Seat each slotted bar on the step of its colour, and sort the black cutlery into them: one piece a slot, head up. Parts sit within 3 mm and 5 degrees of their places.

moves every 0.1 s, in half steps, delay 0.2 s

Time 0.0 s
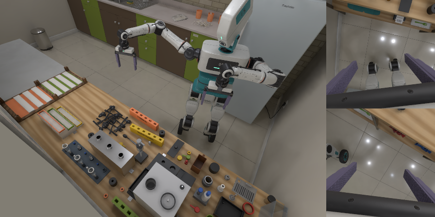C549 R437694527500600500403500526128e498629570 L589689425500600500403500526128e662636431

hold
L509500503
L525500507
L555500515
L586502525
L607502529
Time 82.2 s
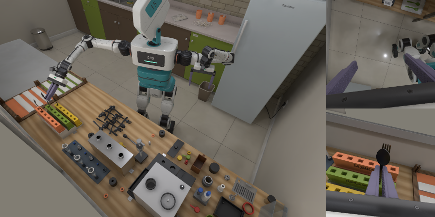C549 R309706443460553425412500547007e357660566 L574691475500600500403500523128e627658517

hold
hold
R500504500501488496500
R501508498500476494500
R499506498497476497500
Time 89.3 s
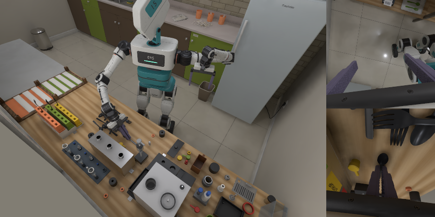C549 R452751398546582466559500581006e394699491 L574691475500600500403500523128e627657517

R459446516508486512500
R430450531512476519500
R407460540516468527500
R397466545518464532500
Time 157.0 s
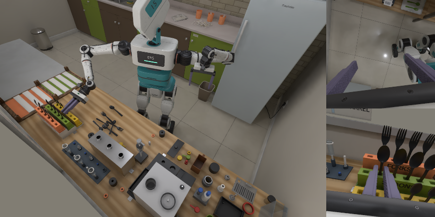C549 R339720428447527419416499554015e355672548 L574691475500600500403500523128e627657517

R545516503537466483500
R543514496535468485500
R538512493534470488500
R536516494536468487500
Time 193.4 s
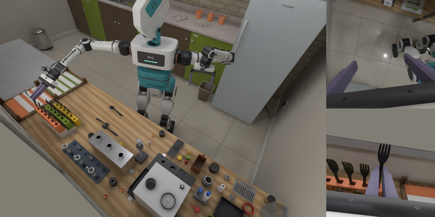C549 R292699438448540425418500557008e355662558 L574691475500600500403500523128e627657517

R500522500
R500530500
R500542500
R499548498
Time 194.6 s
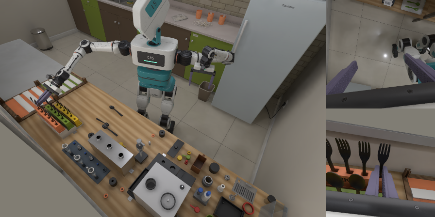C549 R291714438446540426419499559008e355665554 L574691475500600500403500523128e627657517

hold
hold
R498500501
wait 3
R500500500500500500510
R500500500500500500507
hold
hold
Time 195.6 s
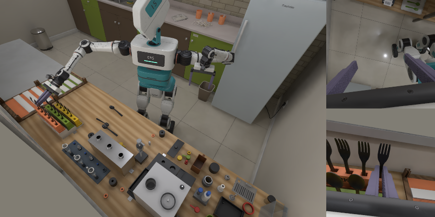C549 R291714438446540426419499559008e355665554 L574691475500600500403500523128e627657517

R506496507
R514490519
R527480536
R543470554502502499500
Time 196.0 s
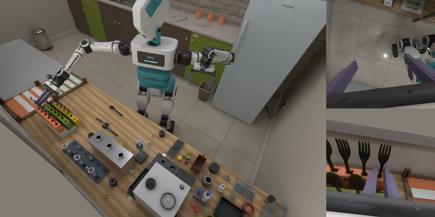C549 R292714438446540426419499559015e355665555 L574691475500600500403500523128e627657517

R560470564505506496500
R574478562510512491500
R588490551518522482505
R604508540528532473500
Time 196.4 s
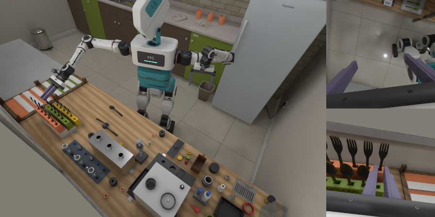C549 R301708449445542428421499561015e357660568 L574691475500600500403500523128e627657517

R616518535532540468500
R623522535531542464500
R623522535528542460500
R620522531525544457500
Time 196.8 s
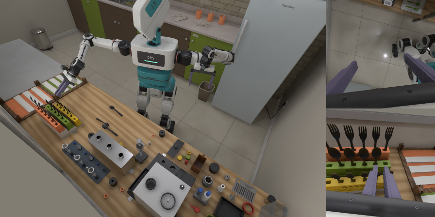C549 R323708459440563450436500577016e357659567 L574691475500600500403500523128e627657517

R621524527522546454500e491510407
R622526525517546451500e499504417
R620530519514548450500e501504433
R619534513511548447500
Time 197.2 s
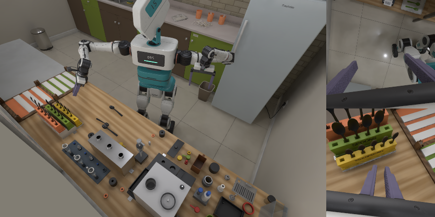C549 R349713466453586482464500593020e355663549 L574691475500600500403500523128e627657517

R616536505505550444500
R611538501498550444500
R606542492494548445500
R600544487488548445500
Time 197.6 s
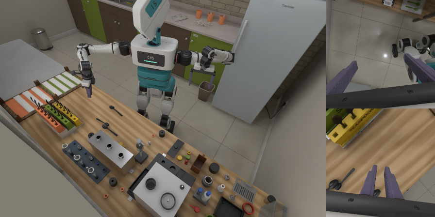C549 R374720470486599500500500600020e355665538 L574691475500600500403500523128e627657517

R599546481482550447500
R596546480478550448500
R588548480476546455500
R576548482477540463500
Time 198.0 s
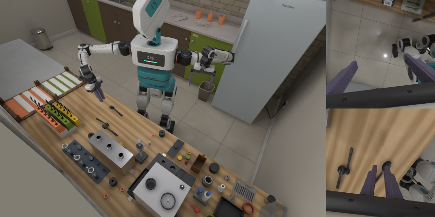C549 R397730468524597490536500593020e355667545 L574691475500600500403500523128e627657517

R555544488481530472500
R531538493489516483500
R513528496494508493500
hold
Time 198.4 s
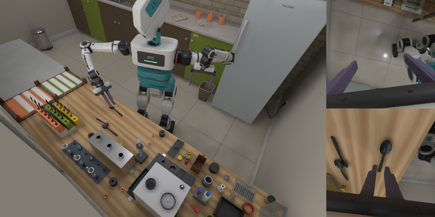C549 R413740465543584467562500579020e355667555 L574691475500600500403500523128e627657517

hold
hold
R500516500
R500530500
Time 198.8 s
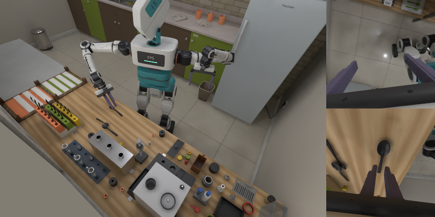C549 R414744464544582463565500576020e355667555 L574691475500600500403500523128e627657517

R498536501
R498532499500500500480
R500520500
hold
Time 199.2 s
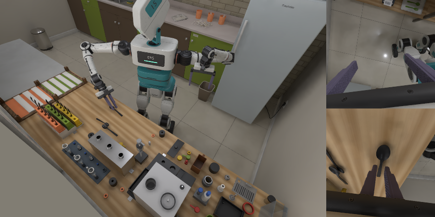C549 R414749464544582463565500576020e355669554 L574691475500600500403500523128e627657517

hold
hold
hold
R500498500
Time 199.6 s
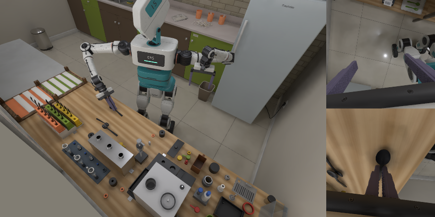C549 R414751464544582463564500576008e355670553 L574691475500600500403500523128e627657517

R500484500
R496464499500498500500
R477446499504490507500
R453434497511480516500
R425432493518466526500
